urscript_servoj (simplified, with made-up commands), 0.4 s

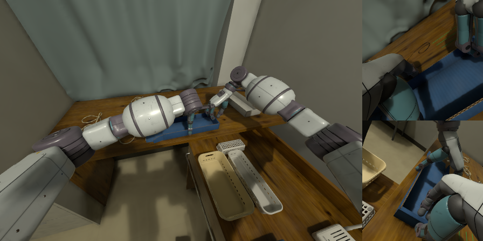R joints 91 47 -50 77 101 -92 -71, 775 -308 156, 0 -3 -100, -12 99 -3, 16, tips 22 42 152, 29 77 153, 6 80 154. L joints 99 16 -77 99 35 -93 79, 757 -123 133, 0 -1 -100, -100 -8 0, 119, tips 21 15 151, 29 -131 153, 6 -126 155. Torso joints 410. Base. Head -9 40. Camera 229 -12 611, 76 -11 -64, -15 -99 0
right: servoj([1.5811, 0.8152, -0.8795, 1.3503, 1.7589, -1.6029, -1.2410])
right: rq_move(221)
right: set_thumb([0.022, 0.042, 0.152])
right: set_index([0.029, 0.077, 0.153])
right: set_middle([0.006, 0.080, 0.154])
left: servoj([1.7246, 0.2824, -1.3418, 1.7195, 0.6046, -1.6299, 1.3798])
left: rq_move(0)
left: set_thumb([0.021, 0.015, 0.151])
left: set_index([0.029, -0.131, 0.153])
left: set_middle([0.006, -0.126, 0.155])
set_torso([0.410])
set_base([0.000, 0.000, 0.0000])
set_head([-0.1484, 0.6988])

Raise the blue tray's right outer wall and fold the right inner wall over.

right: servoj([1.5852, 0.8255, -0.8650, 1.3014, 1.7948, -1.6280, -1.2907])
right: rq_move(204)
right: set_thumb([0.021, 0.036, 0.154])
right: set_index([0.029, 0.080, 0.154])
right: set_middle([0.006, 0.080, 0.155])
left: servoj([1.7222, 0.2813, -1.3448, 1.7146, 0.6017, -1.6261, 1.3791])
left: rq_move(23)
left: set_thumb([0.023, -0.026, 0.156])
left: set_index([0.028, -0.101, 0.159])
left: set_middle([0.006, -0.116, 0.156])
set_base([0.000, 0.000, -0.0001])
